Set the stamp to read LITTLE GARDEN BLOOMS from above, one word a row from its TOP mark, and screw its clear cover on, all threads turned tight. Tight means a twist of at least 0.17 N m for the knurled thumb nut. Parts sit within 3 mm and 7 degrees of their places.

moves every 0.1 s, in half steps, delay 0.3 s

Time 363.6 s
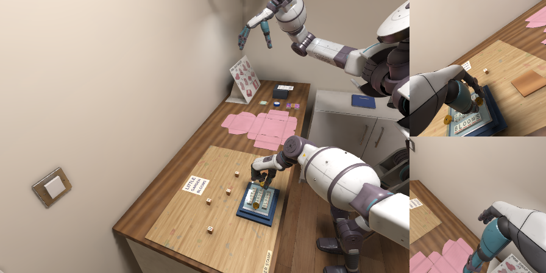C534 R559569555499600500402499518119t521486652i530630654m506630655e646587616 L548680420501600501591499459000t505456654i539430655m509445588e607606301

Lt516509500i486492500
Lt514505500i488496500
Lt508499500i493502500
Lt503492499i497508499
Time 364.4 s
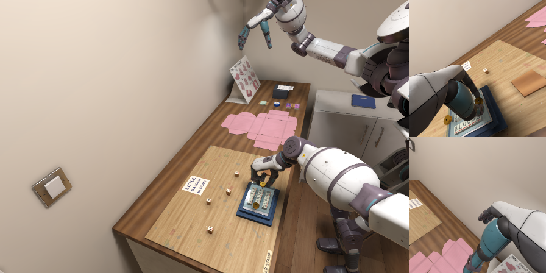C534 R559569555499600500402499518119t521486652i530630654m506630655e646587616 L548680420501600501591499458007t521462653i524423654m509445588e607607301

Lt496490498i505510497
Lt495489498i506511497
Lt495488498i505511497
Lt496487499i504512498
Lt497486499i503512498
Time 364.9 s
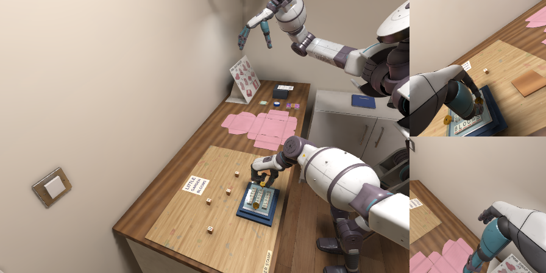C534 R559569555499600500402499518119t521486652i530630654m506630655e646587616 L548680420501600501591499459006t518461653i528424655m509445588e607607301

Li501512498
Lt496497499i503503499
Lt495500499i505499499
Lt495501499i504498499
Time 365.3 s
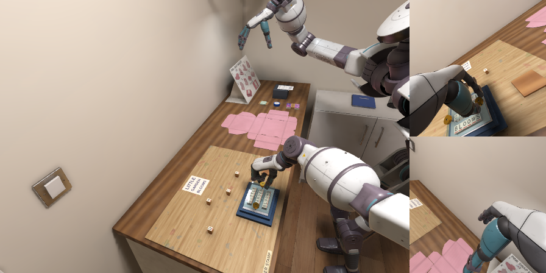C534 R559569555499600500402499518119t521486652i530630654m506630655e646587616 L548680420501600501591499459000t509457654i536429655m509445588e607606301

Lt500504500i500495500
Lt508508500i493492500
Lt514509500i486491500
Lt515508500i486493500
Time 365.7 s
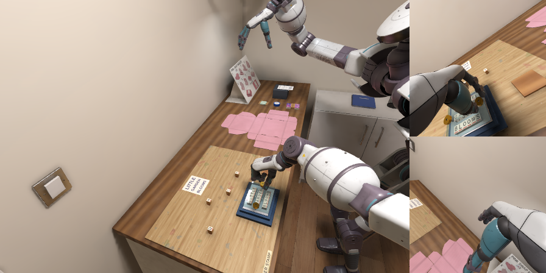C534 R559569555499600500402499518119t521486652i530630654m506630655e646587616 L548680420501600501591499459000t504457653i541428654m509445588e607607301

Lt510502500i490500500
Lt505495499i496506499
Lt503489498i500511498
Lt499489498i501511498
